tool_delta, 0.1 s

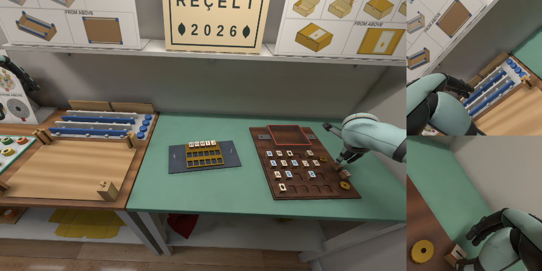R 510 455 351, 0 100 0, 97 0 25, 29, tips 12 18 105, 20 60 106, 6 60 105. L -353 180 273, -1 100 0, 13 0 -99, 81, tips 13 10 103, 18 -89 104, 3 -90 105. Base. Camera 509, 2 70 71, 100 -3 0

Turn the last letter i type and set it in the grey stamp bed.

R501498507500501501497t500503500i500498500m500498500 L500500500
